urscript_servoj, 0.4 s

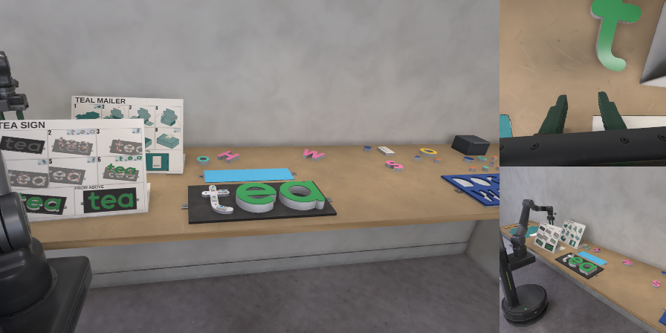R joints -26 44 57 0 79 17, 635 204 172, -1 0 -100, 14 -99 0, 41. Torso joints 439. Base. Camera -532 -392 586, 88 -20 -44, -19 -98 6
servoj([-0.4466, 0.7665, 0.9950, 0.0013, 1.3863, 0.3027])
rq_move(159)
set_torso([0.439])
set_base([0.000, 0.000, 0.0000])

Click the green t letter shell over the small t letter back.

servoj([-0.3579, 0.9562, 0.8351, 0.0008, 1.3503, 0.3837])
